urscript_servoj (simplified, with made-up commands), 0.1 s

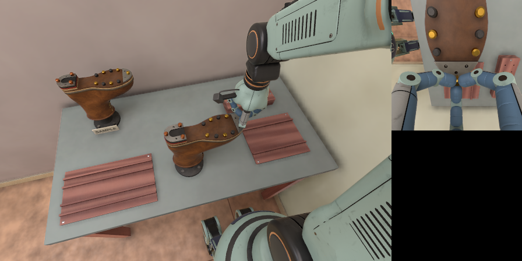R joints 4 -4 129 1 47 25, 317 -22 270, 0 0 -100, 86 -50 0, 6, tips 0 -9 132, 9 6 132, -11 6 133. Torso joints 270. Base. Head -14 60. Camera 38 194 747, 49 -12 -86, -24 -97 0
servoj([0.0738, -0.0662, 2.2437, 0.0204, 0.8236, 0.4399])
rq_move(244)
set_thumb([0.000, -0.009, 0.132])
set_index([0.009, 0.006, 0.132])
set_middle([-0.011, 0.006, 0.133])
set_torso([0.270])
set_base([0.000, 0.000, 0.0000])
set_head([-0.2456, 1.0435])

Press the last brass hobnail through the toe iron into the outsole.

servoj([0.0740, -0.0658, 2.2433, 0.0213, 0.8243, 0.4381])
rq_move(236)
set_thumb([0.000, 0.008, 0.117])
set_index([-0.012, -0.010, 0.108])
set_middle([0.016, -0.005, 0.107])
